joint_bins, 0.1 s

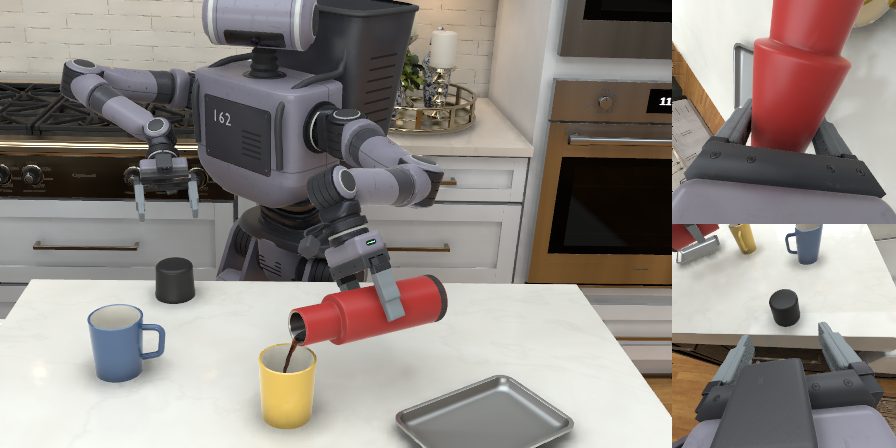R joints 102 18 -104 116 -144 39 -104, 422 109 118, 47 73 -50, 84 -55 -1, 94. L joints 84 70 -68 68 -132 95 -20, 462 681 126, 7 56 -82, -16 -81 -57, 76. Torso joints 371. Camera 1319 1338 722, -70 -61 -38, -67 74 4

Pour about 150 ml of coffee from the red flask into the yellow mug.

128 128 128 128 128 128 128 254 129 126 127 126 127 130 126 181 128
